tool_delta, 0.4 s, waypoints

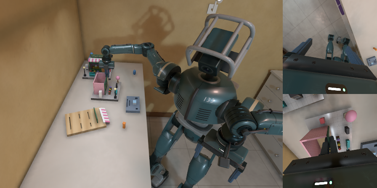R -213 729 1176, 0 100 -1, 100 0 0, 4. L 275 514 315, 0 100 0, -73 0 69, 110. Base. Camera 1624, 5 60 80, 100 -7 0

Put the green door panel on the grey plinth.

R500500505500500500496 L500500500 B500500500
